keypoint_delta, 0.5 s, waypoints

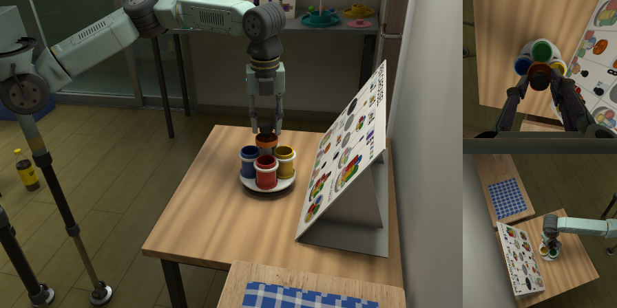R 49 486 840, -1 100 0, 100 1 -1, 41. Camera 662, -4 56 83, 100 7 0

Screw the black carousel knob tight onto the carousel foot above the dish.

R500500500519500498481500502
